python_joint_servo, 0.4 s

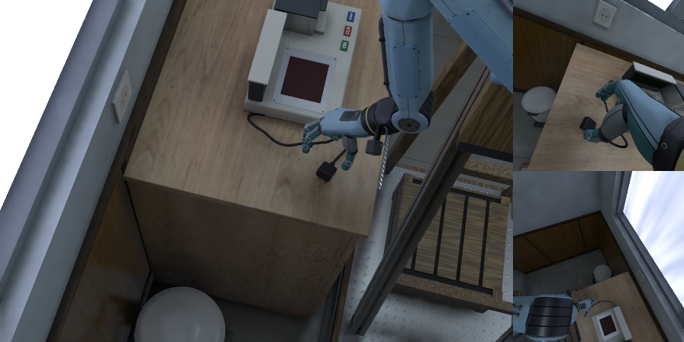R joints 112 57 -2 142 -21 -57 15, 89 -455 113, 24 -7 -97, -27 -96 0, 73, tips 15 3 124, 23 91 126, 6 91 125, -10 40 66, -22 39 59. Torso joints 878. Camera 768 -522 1379, -43 -5 -90, -23 97 6
arm.servo_j([1.959, 0.987, -0.034, 2.481, -0.366, -0.997, 0.263])
arm.gripper.move(0.073)
arm.move_thumb(0.015, 0.003, 0.124)
arm.move_index(0.023, 0.091, 0.126)
arm.move_middle(0.006, 0.091, 0.125)
arm.move_ring(-0.010, 0.040, 0.066)
arm.move_little(-0.022, 0.039, 0.059)
torso.move(0.878)

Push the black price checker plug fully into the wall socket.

arm.servo_j([1.883, 1.067, -0.086, 2.466, -0.311, -1.072, 0.315])
arm.gripper.move(0.062)
arm.move_thumb(0.015, 0.009, 0.124)
arm.move_index(0.023, 0.085, 0.126)
arm.move_middle(0.006, 0.083, 0.125)
arm.move_little(-0.021, 0.038, 0.059)
